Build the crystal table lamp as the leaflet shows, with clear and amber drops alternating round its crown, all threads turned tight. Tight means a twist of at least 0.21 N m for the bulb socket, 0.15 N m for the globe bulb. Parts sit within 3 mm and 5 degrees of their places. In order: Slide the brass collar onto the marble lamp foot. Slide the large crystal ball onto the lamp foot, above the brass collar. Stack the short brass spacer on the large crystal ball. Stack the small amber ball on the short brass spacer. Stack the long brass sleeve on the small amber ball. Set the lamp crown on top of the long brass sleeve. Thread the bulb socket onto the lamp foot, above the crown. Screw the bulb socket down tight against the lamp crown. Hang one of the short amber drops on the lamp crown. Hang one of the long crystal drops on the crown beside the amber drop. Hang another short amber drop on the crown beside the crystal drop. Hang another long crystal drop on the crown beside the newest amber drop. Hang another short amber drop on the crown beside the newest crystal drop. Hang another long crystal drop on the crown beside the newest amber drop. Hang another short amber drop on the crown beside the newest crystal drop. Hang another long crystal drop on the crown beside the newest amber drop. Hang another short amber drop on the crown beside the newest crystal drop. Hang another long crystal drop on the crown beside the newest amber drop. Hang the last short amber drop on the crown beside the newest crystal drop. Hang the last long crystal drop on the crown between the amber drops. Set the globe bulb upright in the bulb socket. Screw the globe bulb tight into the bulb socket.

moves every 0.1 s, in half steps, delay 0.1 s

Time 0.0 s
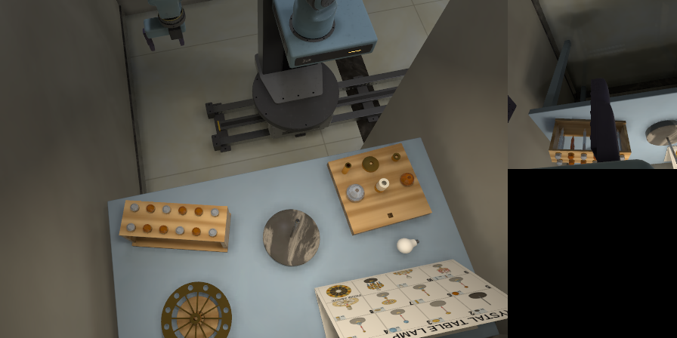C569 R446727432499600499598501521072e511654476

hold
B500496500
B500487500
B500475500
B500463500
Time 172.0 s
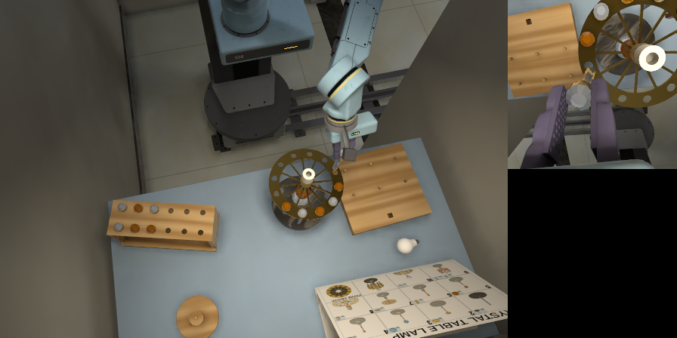C569 R549709337511591461404500472021e558666437

hold
R500498500
hold
hold
R497514503
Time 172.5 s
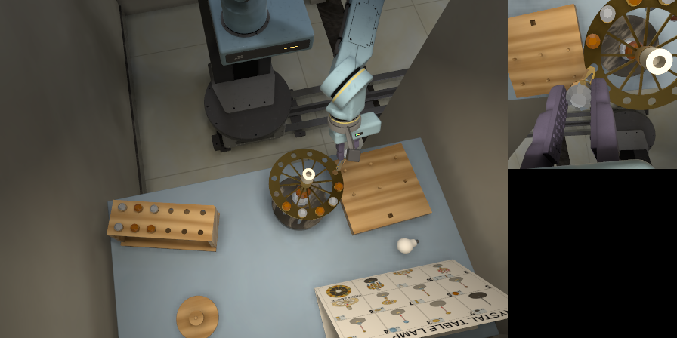C569 R550709337512591461404500471021e558665437

R497530508
R498538505e516518502
R501538502
R500546500
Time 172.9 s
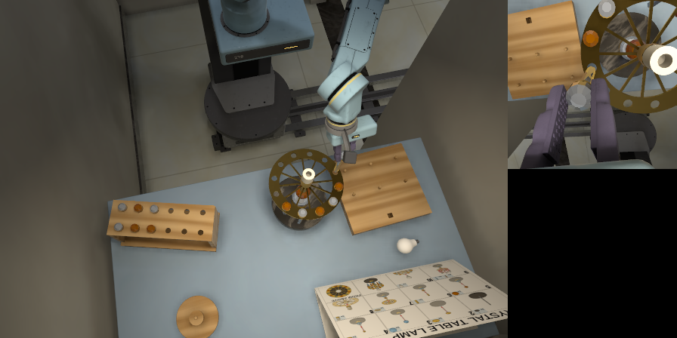C569 R549717338512591461404500471021e561669437

R500554500
R500568500
R500578500
R500570500
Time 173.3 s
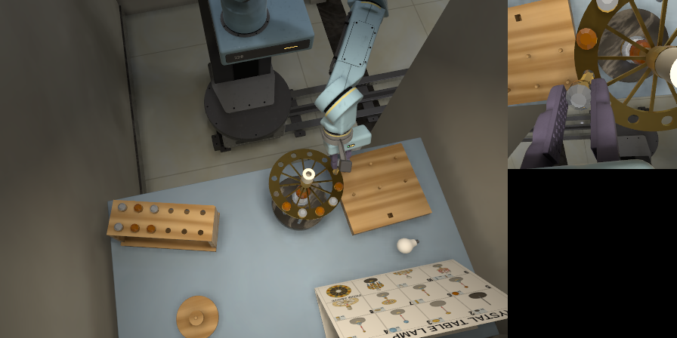C569 R549731338512591461404500471021e564674436

R498554501
R499538503
R500526500
R500512500
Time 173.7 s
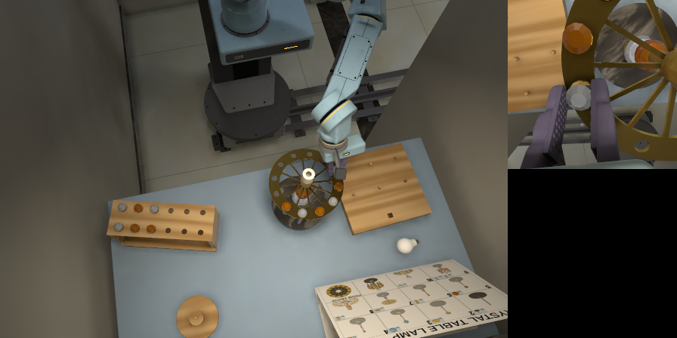C569 R549741338512591461404500471021e565679435

R500504500500500500510
hold
hold
hold
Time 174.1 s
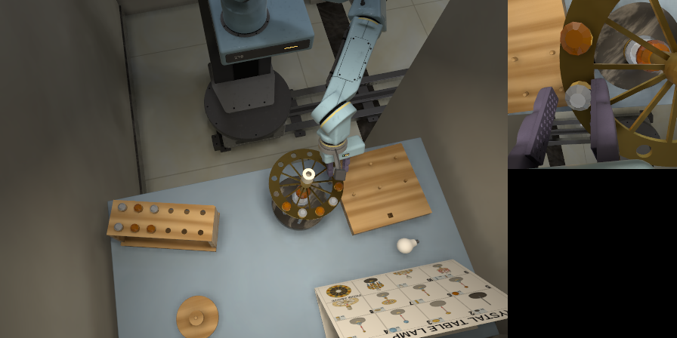C569 R549741338512591461404500471031e565679435

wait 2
R497484499
R493464499
R487438499500502500500e487474505
R480422499500504500500e483468507
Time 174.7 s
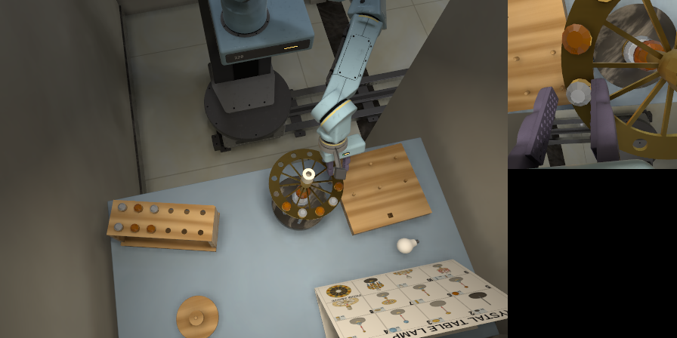C569 R548736338512591461404500471031e564675435

R457426501500506500500
R428436498500508500500
R406458491502508499500
R397482486502508499500
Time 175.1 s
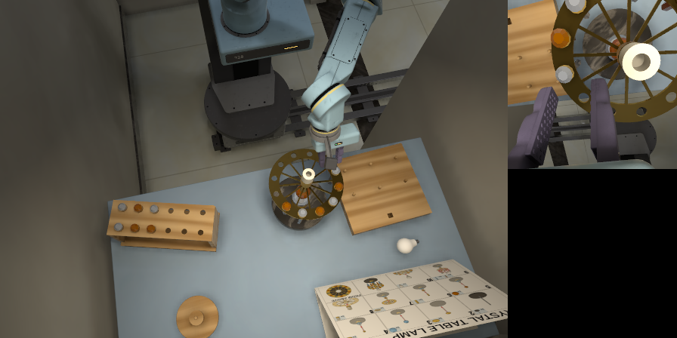C569 R536721337510591460403500476031e556667433

R393502482500508500500
R396512478500508500500
R395520476501508502500e455510449
R399526477501508502500e454516447
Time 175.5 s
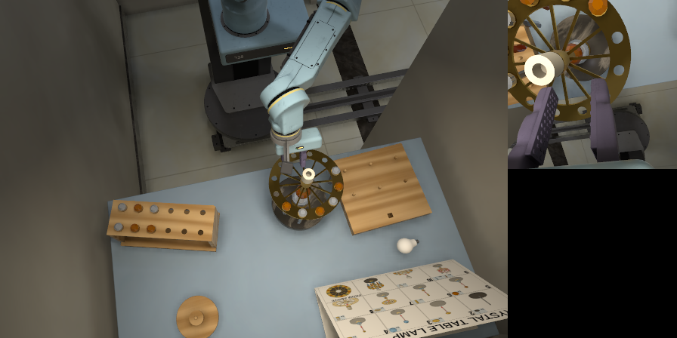C569 R513721333508591460402500482031e546666423

R401530474500508500500e450518447
R398532473500508500500e445520445
R400536472500508500500e443526446
R402536471500508500500
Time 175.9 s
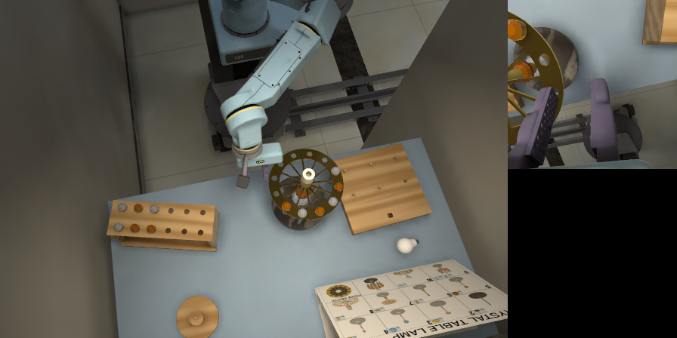C569 R491728327505592461401500488031e534671411

R402538471500508500500
R403540471498508501500
R405540470498508501500
R405538470500508500500
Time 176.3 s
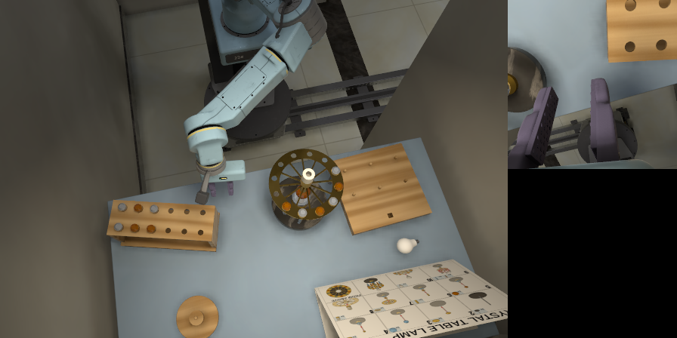C569 R469737321502592460400500494031e519678401

R403538469500508500500
R403538469500508500500e422552463
R405536468498508501500e419554466
R405536468498508501500e411552472
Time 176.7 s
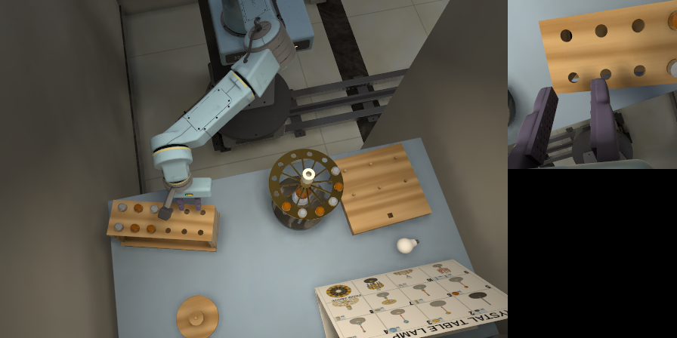C569 R448745314500592460400500501031e501689392

R405534470498508501500e404552477
R412530471497506499500e405552485
R430522477499506498500
R452514483500504500500
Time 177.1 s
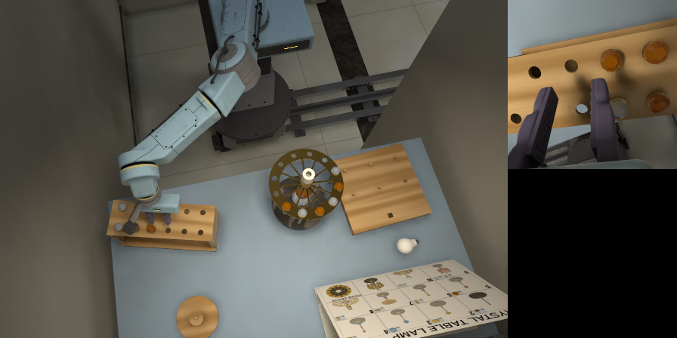C569 R428752307498592460400500506031e480700389

R476506490
hold
hold
hold
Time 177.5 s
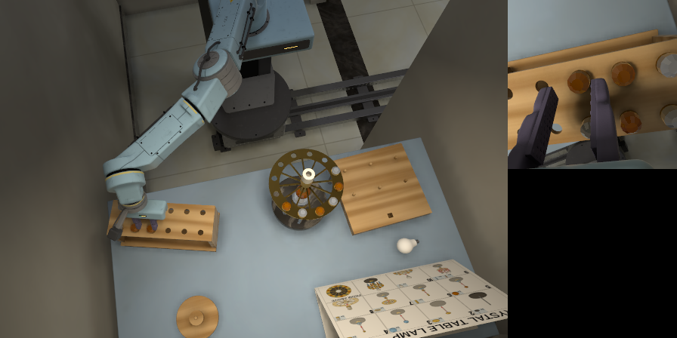C569 R423753306497592460400500508031e476702389

R501518497
R502536495
R503540497
R502534499
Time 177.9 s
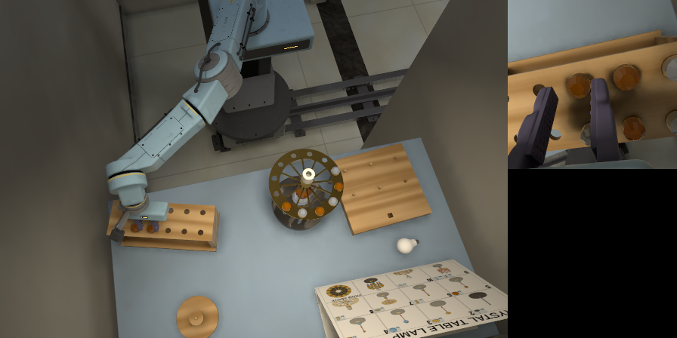C569 R424758305497592460400500507031e476705388

R504520498
R506506500
hold
hold
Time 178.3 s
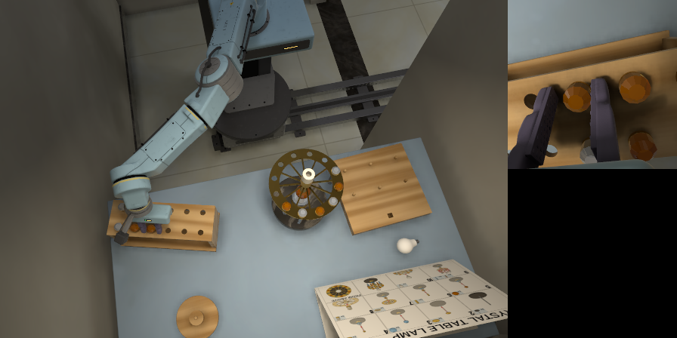C569 R425762305497591460400500507031e477706388

hold
R500500500500500500469
hold
hold
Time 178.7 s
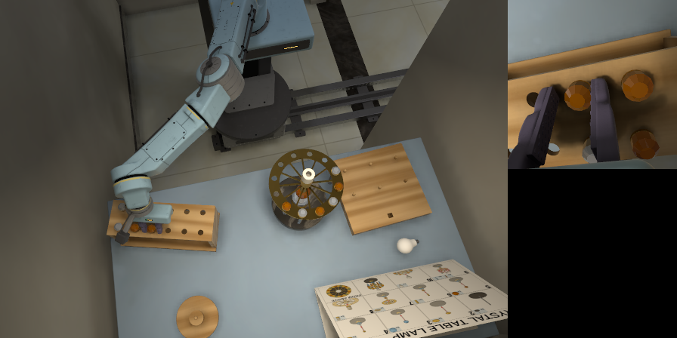C569 R425762305497591460400500507022e477706388

hold
hold
hold
hold
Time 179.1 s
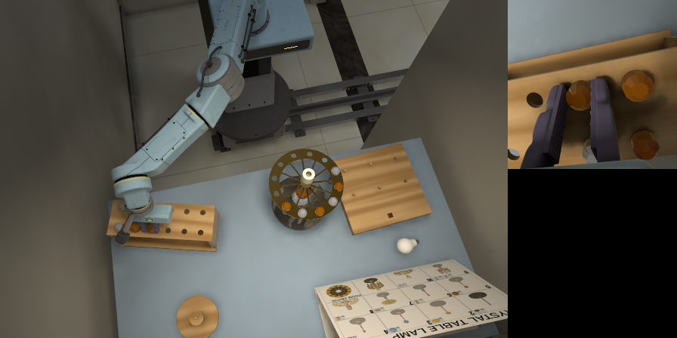C569 R425762305497591460400500507021e477706388

hold
R500484500
R500464500
R500440500
R500426500
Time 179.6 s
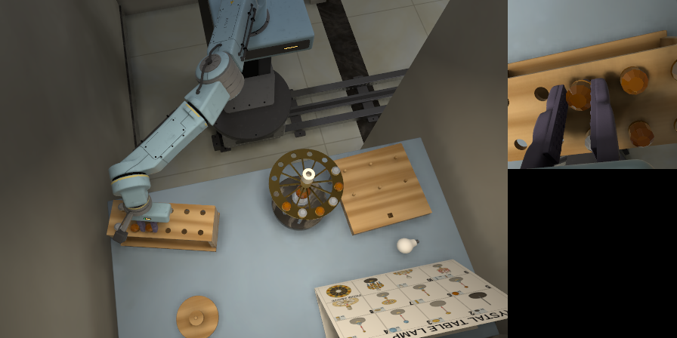C569 R425754305497591460400500507021e477702389

R507418501
R519416505500498500500e515458509
R547424515500494500500e551450509
R573436526500492500500
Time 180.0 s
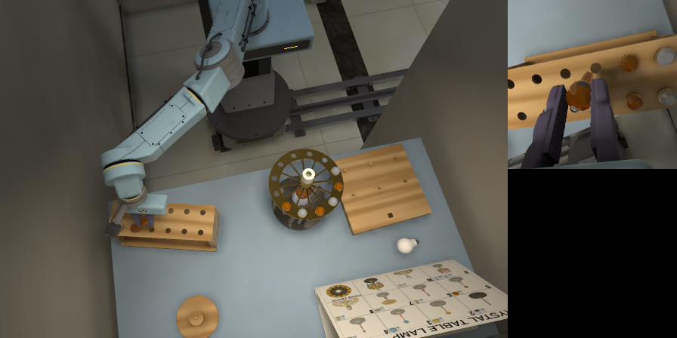C569 R430737306498591459400500505021e482692391

R593450531500490500500
R599464535503490501500
R603474535503492501500
R603476535502492499500e596460534
